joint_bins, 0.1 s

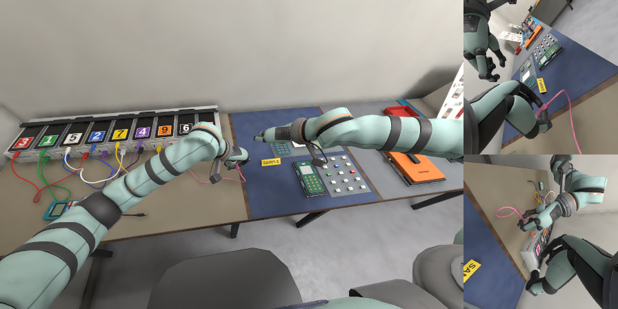R joints 62 84 -63 131 62 -36 -2, 473 -185 934, 59 -5 -80, 15 99 5, 18, tips 14 18 91, 14 61 92, 6 36 63. L joints 55 17 -48 103 72 -91 23, 432 -83 857, 9 3 -99, -25 97 1, 3, tips 15 -28 91, 15 -48 92, 5 -38 53. Torso joints 219. Base. Head -9 46. Camera 151 -14 1331, 57 -10 -82, -15 -99 2

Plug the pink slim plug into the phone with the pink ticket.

125 113 130 128 113 117 137 56 128 128 128 128 128 128 128 128 128 132 131 133 113 143 134 100 1 128 128 128 128 128 128 128 128 128 128 128 128 128 128 128
